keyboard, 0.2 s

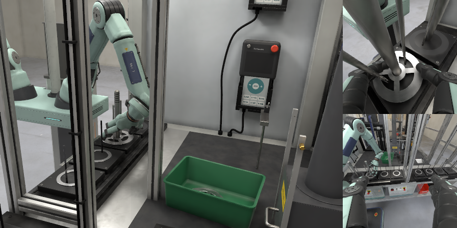R -762 103 1077, 79 49 -37, -43 1 -90, 152, tips 0 -92 177, 15 90 178, -15 90 178. L -197 540 1231, -40 68 61, 87 8 48, 81, tips 0 53 177, 15 -28 175, -15 -74 178. Camera 596, 2 34 94, 100 -5 0

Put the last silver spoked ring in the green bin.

L> d1 r9 x15
